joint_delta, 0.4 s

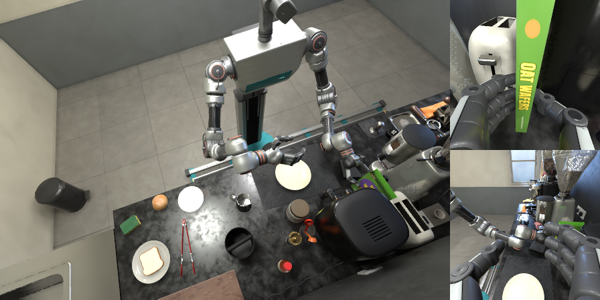R joints 47 22 -9 110 105 -87 59, 565 -94 1347, -5 97 -22, 100 7 6, 58, tips 0 -39 145, 23 37 146, 0 37 146, -23 37 146. L joints 20 17 -33 90 -23 -41 141, 748 232 1039, 95 -1 -32, -1 -100 0, 17, tips 0 17 145, 23 -17 146, 0 -17 147, -23 -18 146. Torso joints 856. Base. Camera 903 -435 2172, -46 8 -88, 34 94 -9

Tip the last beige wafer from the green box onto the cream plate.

R500500500500500500499499t500500500i500499500m500499500r500499500 L397541503673480426496486t500496499i500502499m500503499r500502500 B500500500
